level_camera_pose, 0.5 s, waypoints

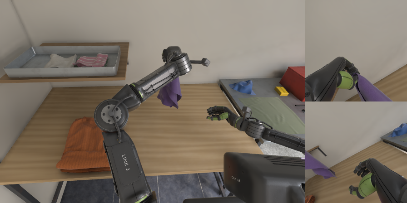R 314 611 624, -88 38 28, 31 1 95, 40, tips 15 19 124, 21 74 126, 4 75 126, -13 75 122, -27 77 109. L 104 362 716, -4 81 59, 6 59 -81, 0, tips 15 -49 120, 20 -57 125, 4 -55 124, -13 -52 122, -28 -54 110. Base. Camera 777, 1 65 76, 100 -1 0
R579653406412538528531501595040t500500500i500500500m500500500r500500500l500500500 L526591429496581559506559419000t500500500i500500500m500500500r500500500l500500500 B500500500

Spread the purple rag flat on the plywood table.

R579653406412537529532501595040 L526590429496581559506559419000t503482490i499517493m500504498r500499500
